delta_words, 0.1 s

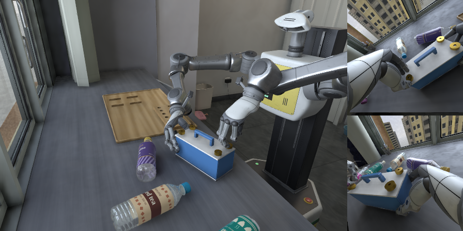R 49 481 755, 53 58 -63, -76 0 -65, 85, tips 10 0 134, 26 105 137, 8 98 136, -11 46 60. L 182 398 644, 0 100 1, 79 -1 61, 26, tips 15 -30 135, 25 -72 136, 7 -72 135, -11 -43 72. Base. Camera 521, 0 43 90, 100 0 0

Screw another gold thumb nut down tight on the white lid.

R right 0 close 15t494532499i499495501m499480497r500500500 L left 1 away 1 ccw 26 close 1t500500500i500500500m500501500r500500500 B500500500
